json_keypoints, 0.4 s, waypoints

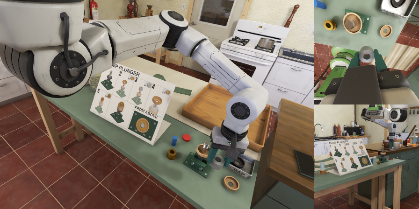R 576 -362 161, 0 -1 -100, 29 -96 1, 43. Base. Camera 157 -295 609, 75 32 -58, 46 -88 11
{"arm": {"points": [576.0, -360.6, 281.4, 566.6, -331.2, 161.2, 584.8, -391.8, 161.7]}, "base": [0.0, 0.0, 0.000]}

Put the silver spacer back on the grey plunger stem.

{"arm": {"points": [640.7, -317.5, 299.4, 633.3, -292.9, 179.2, 649.1, -343.8, 179.6]}}
